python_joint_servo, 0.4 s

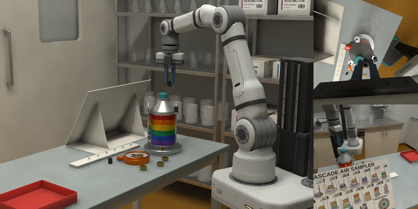R joints 89 18 85 1 78 46, 71 -529 300, 1 1 -100, -71 71 0, 16. Torso joints 430. Base. Camera 1144 1181 621, -50 -84 -20, -86 51 0
arm.servo_j([1.554, 0.317, 1.476, 0.012, 1.356, 0.797])
arm.gripper.move(0.016)
torso.move(0.430)
base.move(0.000, 0.000, 0.000)

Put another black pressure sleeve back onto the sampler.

arm.servo_j([1.577, 0.481, 1.359, 0.004, 1.300, 0.665])
arm.gripper.move(0.009)
